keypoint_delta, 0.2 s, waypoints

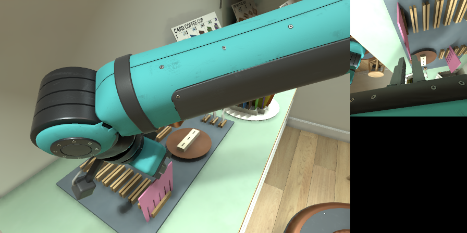R -54 322 291, 28 86 42, -83 0 55, 14. Camera 462, -3 57 82, 100 5 0

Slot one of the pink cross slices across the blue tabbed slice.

R500501502500499499500500499
